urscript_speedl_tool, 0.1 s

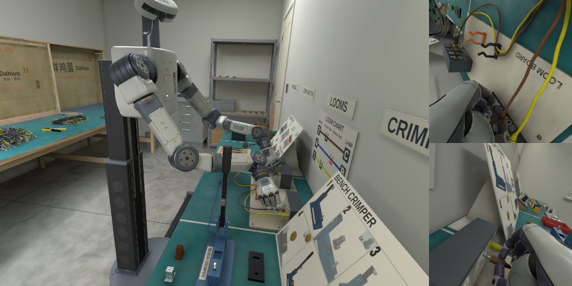R 261 492 718, 36 86 -37, -14 -35 -93, 1, tips 18 35 106, 19 55 107, 7 45 63, -11 44 55, -22 42 50. L 325 487 1044, 57 82 8, 20 -24 95, 1, tips 19 -35 106, 18 -57 108, 7 -45 62, -10 -43 56, -22 -42 51. Base. Camera 1333, 1 31 95, 100 -4 0

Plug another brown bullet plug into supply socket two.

speedl(in_tool([0.000, 0.000, 0.000, 0.00, 0.00, 0.00]), a=5) # right
rq_move(254) # right
set_thumb([0.005, 0.030, -0.025]) # right
set_index([0.005, -0.025, -0.025]) # right
set_middle([0.000, 0.000, 0.000]) # right
set_ring([0.000, 0.000, 0.000]) # right
set_little([0.000, 0.000, 0.000]) # right
speedl(in_tool([-0.005, 0.002, 0.007, 0.02, -0.07, 0.02]), a=5) # left
rq_move(255) # left
set_thumb([0.005, -0.026, -0.021]) # left
set_index([0.011, 0.025, -0.019]) # left
set_middle([0.000, 0.000, 0.000]) # left
set_ring([0.000, 0.000, 0.000]) # left
set_little([0.000, 0.000, 0.000]) # left
set_base([0.000, 0.000, 0.00])
